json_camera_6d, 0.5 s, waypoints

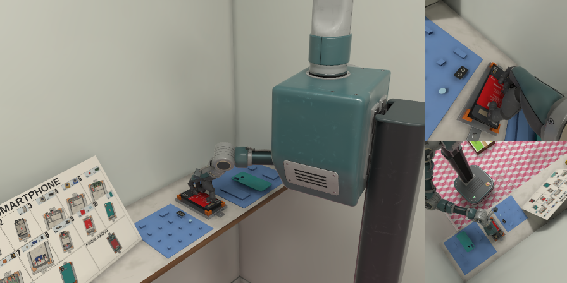R -36 204 1378, 6 91 41, -70 -26 66, 31, tips 16 15 107, 16 79 108, 6 44 74, -10 40 66, -21 39 60. Base. Camera 1630, -5 -91 -41
{"arm": {"position": [-0.036, 0.204, 1.378], "rotation": [-0.711, 0.325, -0.624, -0.701, -0.257, 0.665], "gripper": 0.031, "thumb": [0.016, 0.015, 0.107], "index": [0.016, 0.079, 0.108], "middle": [0.006, 0.044, 0.074], "ring": [-0.010, 0.040, 0.066], "little": [-0.021, 0.039, 0.060]}, "base": [0.000, 0.000, 0.000]}

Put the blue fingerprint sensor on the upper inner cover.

{"arm": {"position": [-0.035, 0.199, 1.375], "rotation": [-0.711, 0.324, -0.624, -0.701, -0.262, 0.663], "gripper": 0.026, "thumb": [0.016, 0.020, 0.106], "index": [0.017, 0.074, 0.107], "middle": [0.006, 0.043, 0.075], "ring": [-0.010, 0.040, 0.067], "little": [-0.021, 0.039, 0.060]}, "base": [0.000, 0.000, 0.000]}
